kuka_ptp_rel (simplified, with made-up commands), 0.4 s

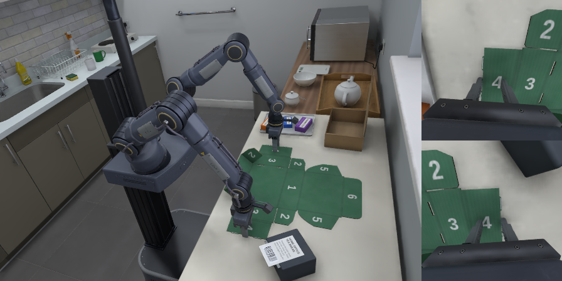R joints 5 54 -10 94 -15 30 1, 490 -250 14, 0 7 -100, 1 -100 -7, 41. L joints -9 59 -32 95 22 30 -27, 485 258 14, 0 -7 -100, 1 -100 7, 41. Torso joints 580. Base. Camera 763 -940 899, -38 74 -55, 92 37 -14

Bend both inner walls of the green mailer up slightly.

R: PTP_REL {A1 -7.09, A2 -1.81, A3 -4.71, A4 1.82, A5 -1.62, A6 1.03, A7 5.32}
R: GRIP(40.2)
L: PTP_REL {A1 -7.16, A2 -0.69, A3 -4.99, A4 1.82, A5 -1.83, A6 0.75, A7 5.18}
L: GRIP(40.2)
